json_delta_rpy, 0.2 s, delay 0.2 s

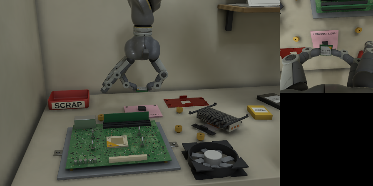R 682 -64 86, 2 1 -100, 82 57 3, 31, tips 0 -29 158, 30 119 162, 0 25 160, -30 119 161. Base. Camera 202 707 398, 50 -80 -34, -85 -53 0

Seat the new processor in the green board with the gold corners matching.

{"arm": {"position": {"x": -15.1, "y": 49.1, "z": 1.0}, "rotation": {"roll": -0.4, "pitch": -0.2, "yaw": 0.8}, "grip": 0.11}}
